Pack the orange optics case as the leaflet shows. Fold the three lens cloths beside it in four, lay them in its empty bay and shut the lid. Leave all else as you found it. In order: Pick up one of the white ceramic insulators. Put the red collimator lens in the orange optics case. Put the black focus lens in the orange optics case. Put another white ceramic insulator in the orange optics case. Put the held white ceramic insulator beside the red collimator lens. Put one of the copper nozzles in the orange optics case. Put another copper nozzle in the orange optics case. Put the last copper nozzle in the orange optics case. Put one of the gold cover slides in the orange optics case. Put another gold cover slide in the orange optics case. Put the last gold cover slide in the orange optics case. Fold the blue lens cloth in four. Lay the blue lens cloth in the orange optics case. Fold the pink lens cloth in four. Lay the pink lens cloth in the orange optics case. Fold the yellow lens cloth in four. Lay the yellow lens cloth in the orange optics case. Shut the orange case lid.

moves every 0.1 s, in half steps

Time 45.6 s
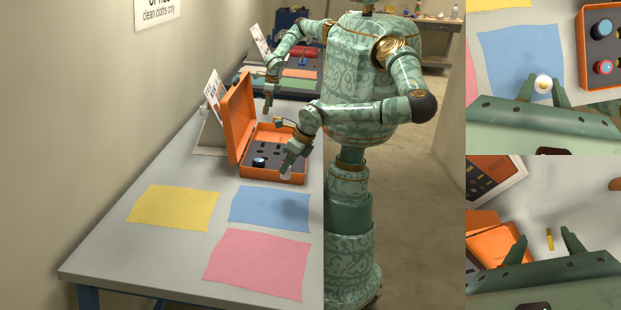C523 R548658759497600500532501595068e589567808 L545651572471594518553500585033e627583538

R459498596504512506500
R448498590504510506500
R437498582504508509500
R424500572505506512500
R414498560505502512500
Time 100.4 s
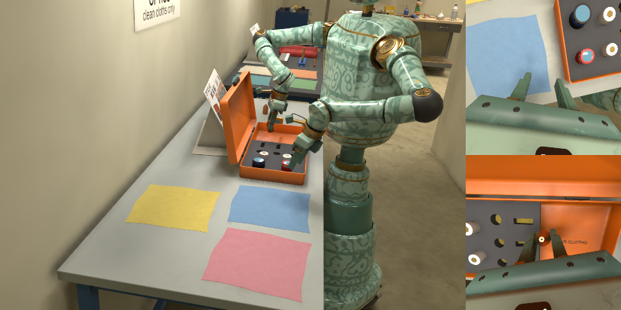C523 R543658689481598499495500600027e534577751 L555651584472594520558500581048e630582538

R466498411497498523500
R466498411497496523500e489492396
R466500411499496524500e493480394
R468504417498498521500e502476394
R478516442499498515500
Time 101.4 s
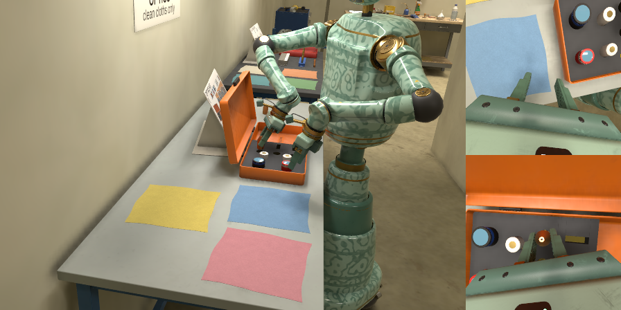C523 R531665659455589496492500600027e533578718 L555651584472594520558500581048e630582538

hold
hold
hold
R501504498
R499508497
R500508500
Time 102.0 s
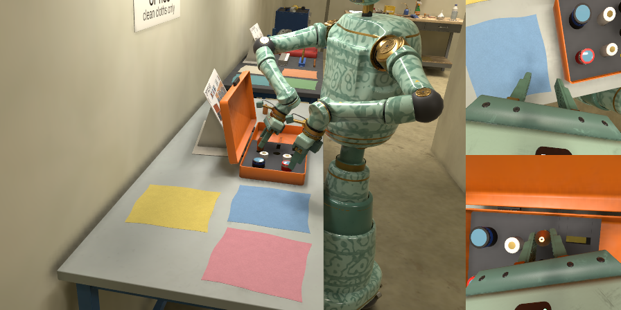C523 R531666658455589496492500600027e533579718 L555652584472594520558500581048e630582538

R500506500
R500508500
R500510500
R502508501
R502506501
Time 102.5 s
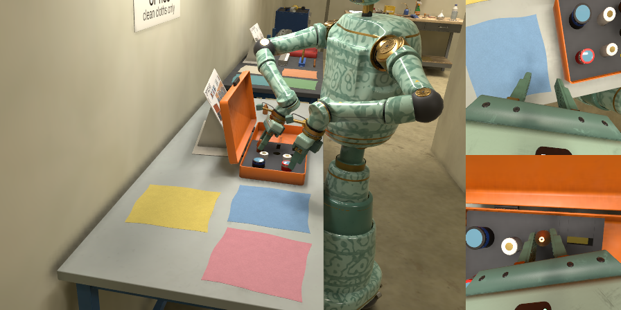C523 R531669659455589496492500600027e534581717 L555652584472594520558500581048e630582538

R500506500
R500508500
R500506500
R500504500
R502502501
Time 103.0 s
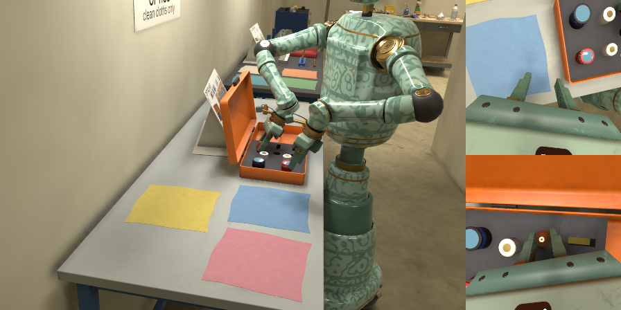C523 R531671658455589496492500600027e534582717 L555651584472594520558500581048e630582538

hold
hold
hold
R500500500500500500517
hold
hold
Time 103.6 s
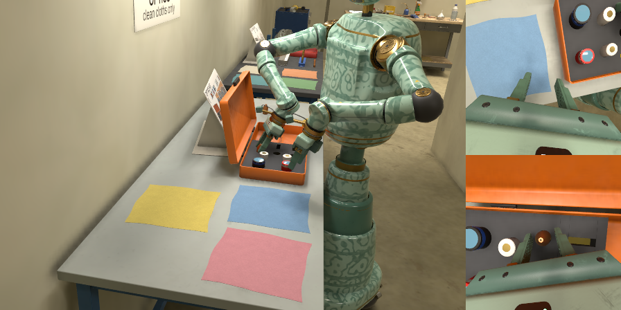C523 R531671658455589496492500600044e534583717 L555651584472594520558500581048e630582538

hold
R500496500
R500494500
R502480501
R502458501
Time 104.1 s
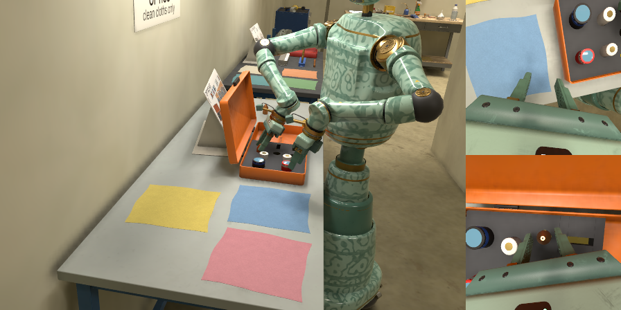C523 R531668658455589496492500600044e534581717 L555652584472594520558500581048e630582538

R500442500
R500434500
R501448503
R501474503
R500494500
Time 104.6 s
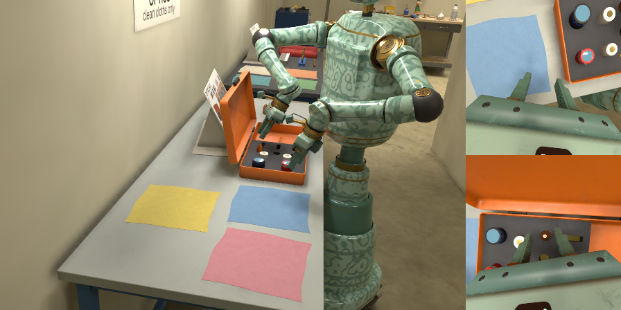C523 R531656659455589496492500600044e532571719 L555651584472594520558500581048e630582538

hold
hold
hold
R509500522500500496512
R518502545501500489500
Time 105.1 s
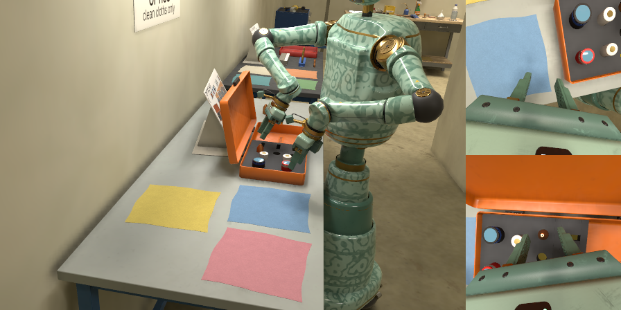C523 R532656661457590496492500600056e532571720 L555652584472594520558500581048e630582538

R526504569502500483500e494502571
R533504586502500479500
R536504594503500477500
R537506597504500475500
R537506597504502475500
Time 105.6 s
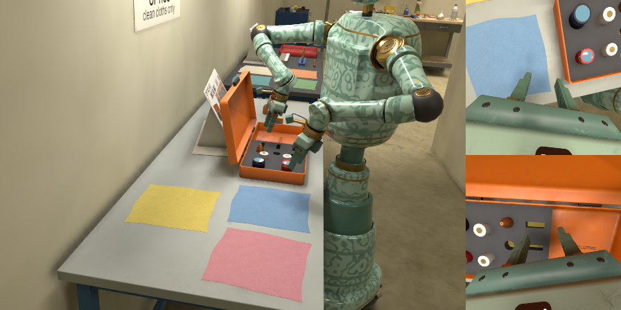C523 R541657685476597498492500600056e531570743 L555652584472594520558500581048e630581538

R537504597501502476500
R537502597502502479500
R534502597502504479500
R530502597503510481500
R525502597501514485500
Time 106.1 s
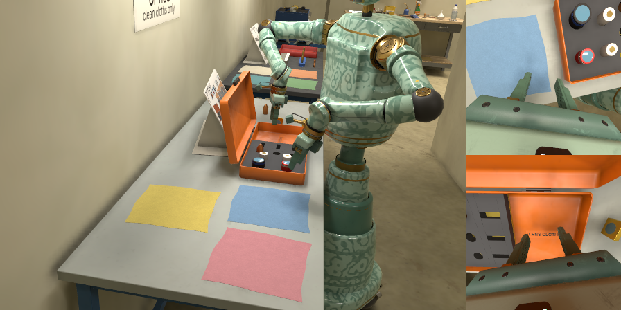C523 R550658711495600499497500600056e541568771 L555651584472594520558500581048e630581538

R521502597501516489500e573500601
R515502599502520492500e590510603
R510500601502526496500e606512597
R502500599501528498500e610506584
R496500598502528501500e607500567
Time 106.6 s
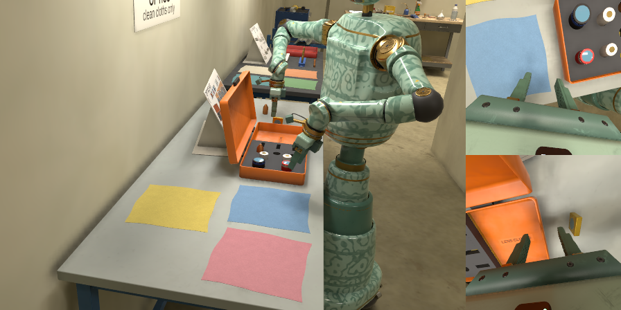C523 R553658736500600499517501599056e567569798 L555651584472594520558500581048e630581538

R487500598501526503500 L500500500
R478498598503524504500
R472498596504522502500
R467498593504520502500
R461498592503518504500
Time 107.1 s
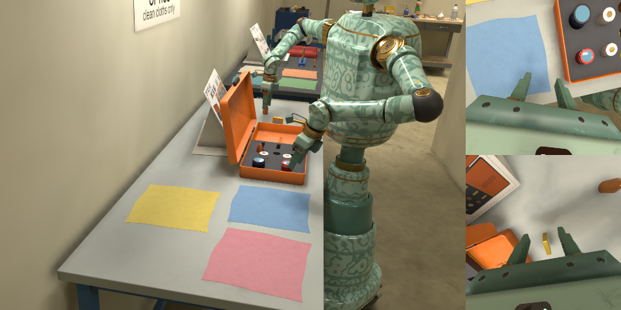C523 R547658762498600501538500593056e589567808 L555651584472594520558500581048e630582538

R455500589502518505500
R446500585502516505500
R436498575504516506500
R425498565504514506500
R415500554504512506500
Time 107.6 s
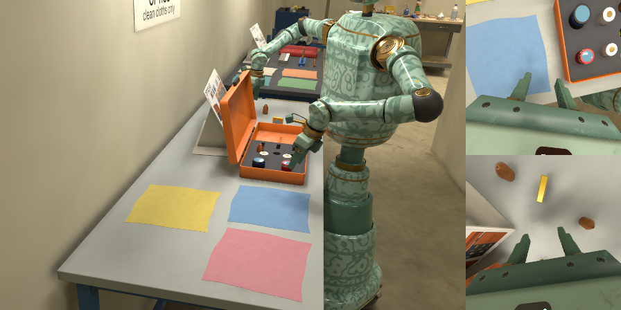C523 R529658785493600504553500585056e590566808 L555651584472594520558500581048e630582538

R410502542505510507500
R404502530505508507500
R403502523505506507500e423502471
R408506510504504504500
R415508496503502504500
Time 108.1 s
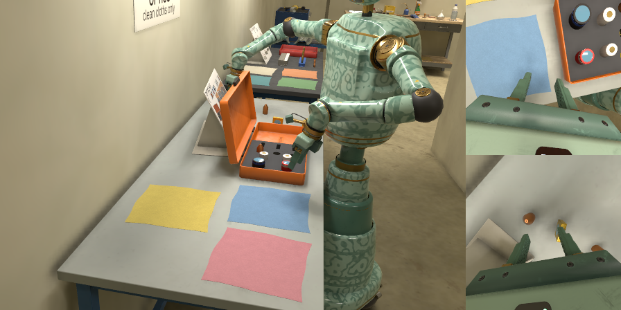C523 R506659792490599507558500582056e572567801 L555651584472594520558500581048e630582538

R435510488501502503500
R453508486
R476504490
hold
hold
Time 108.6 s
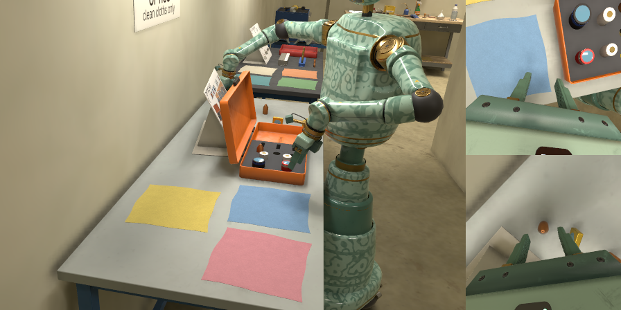C523 R495661790489599508558500581056e562569795 L555651584472594520558500581048e630582538

hold
R500508500497496496492
R501516498496492491500
R501526498493490487500
R499534497490488484500
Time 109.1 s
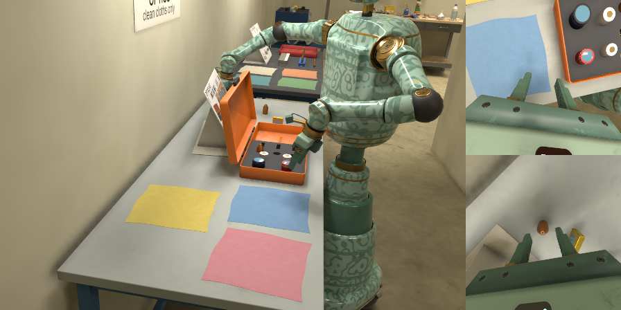C523 R495665790496600503553500585048e559571792 L555651584472594520558500581048e630582538

R499536497492492489500
R501536498496496494500
R502536501
R500534500
R500528500
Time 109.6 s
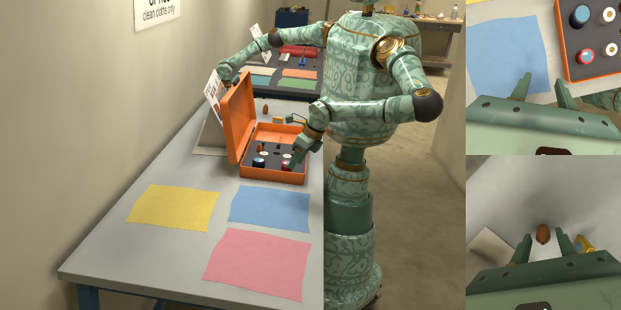C523 R495675790501600500550500586048e554579786 L555651584472594520558500581048e630582538

R500520500
R500510500
hold
hold
R502498501499500502460
R502498501500500500460
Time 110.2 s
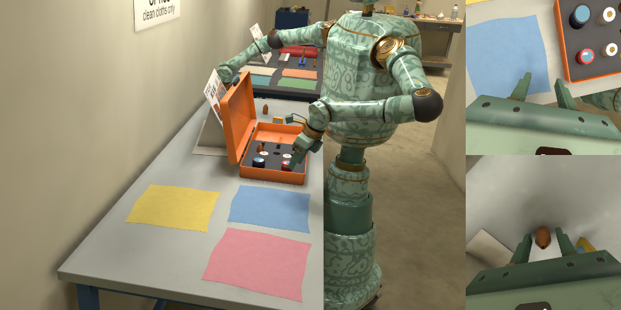C523 R495677790500600500551500586037e554580785 L555651584472594520558500581048e630582538

R500500500500500500463
hold
hold
hold
R500490500
R500480500
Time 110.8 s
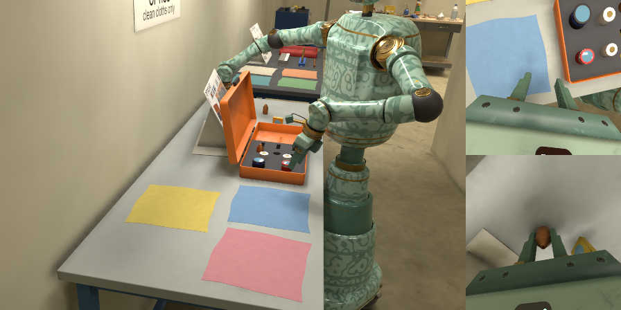C523 R495676790500600500550500586027e554580786 L555651584472594520558500581048e630582538

R502466501
R502458501
R502454501
R502454501
R502454501
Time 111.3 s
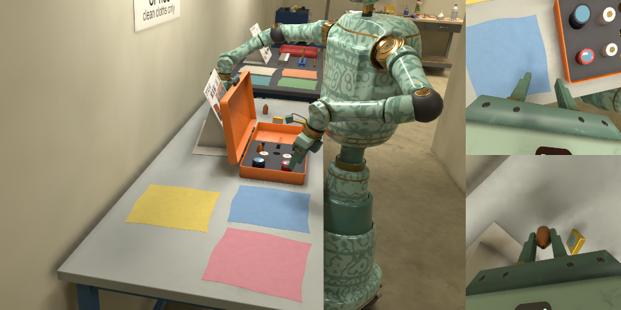C523 R495665790500600500551500586027e557573790 L555651584472594520558500581048e630582538

R505456503
R518460509
R536468518
R555482525
R566494524
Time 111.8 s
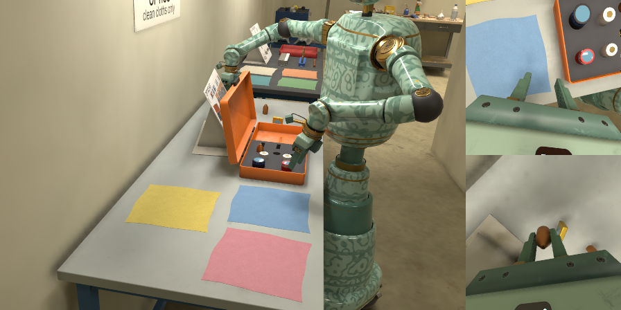C523 R504657794499600500551500586027e566568798 L555651584472594520558500581048e630582538

R576498509
R582500492
R584500475
R584500461
R581500453499498497500
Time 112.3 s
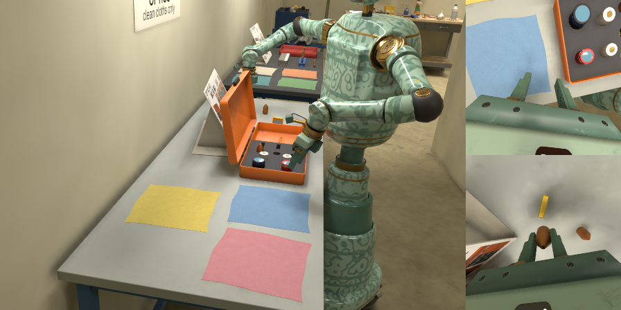C523 R526657788499600500550500586027e585567807 L555651584472594520558500581048e630582538

R576500446499494497500
R570500436498492499500
R562500430500490500500
R554500424501488498500
R546498420499486497500
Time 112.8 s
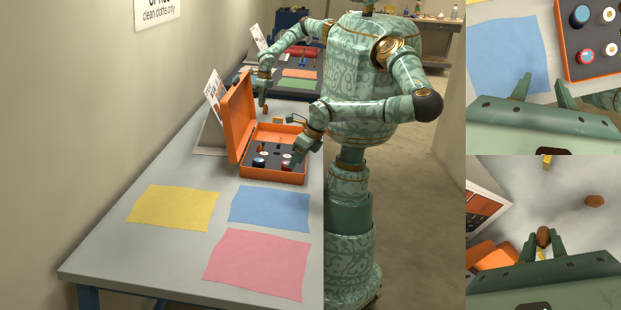C523 R543657770500600501542499591027e592566809 L555651584472594520558500581048e630582538

R541500418498484499500
R536500415500484500500
R531500411500482500500
R527498411498480499500e433508478
R521498410498480499500e420506467
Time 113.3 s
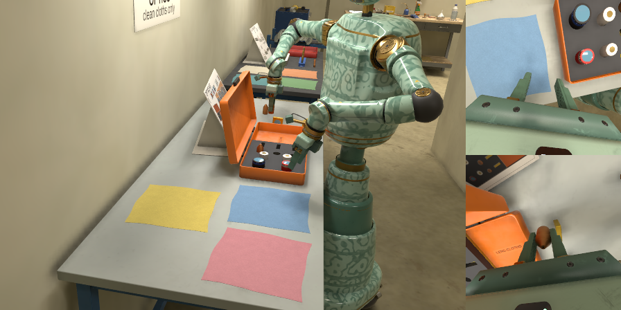C523 R551657746500600500526500596027e580568805 L555651584472594520558500581048e630582538

R514498409500480500500e409510454
R511500407500478500500e404510445
R504498408498478499500
R499498408498478499500
R495498406498480499500
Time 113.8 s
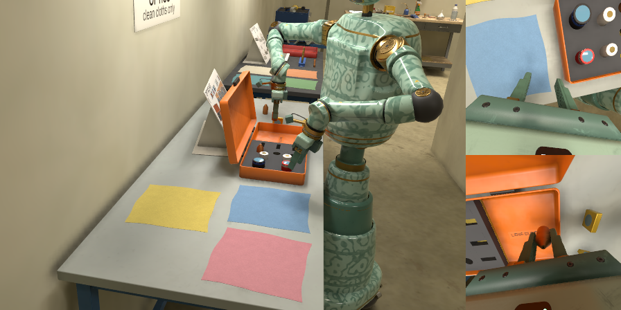C523 R553657724500600501508499600027e555571789 L555651584472594520558500581048e630582538

R495498408498484499500
R495498408500486500500
R495498406499490502500
R497500407497492501500
R496500409498494499500
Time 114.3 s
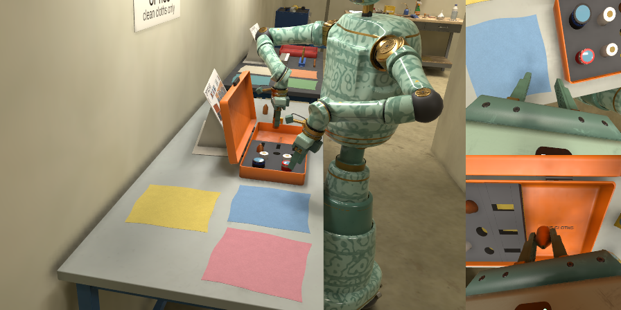C523 R551657696500600500496500600027e538576764 L555651584472594520558500581048e630582538

R496498409500496500500
R495498408
R495500408497498501500
R496500409497496501500
R496500409
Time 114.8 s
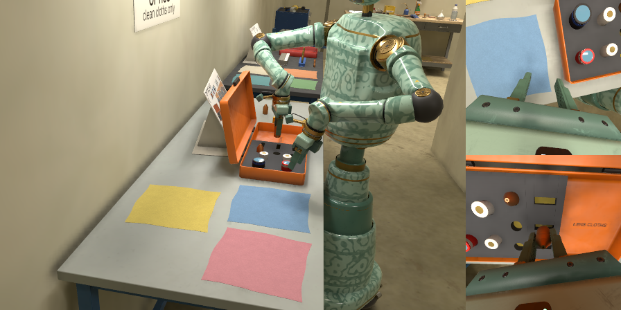C523 R550658671500600501493499600027e532579738 L555651584472594520558500581048e630582538

R495502411
R496510418498498499500
R498522445
R497530474
R498530495
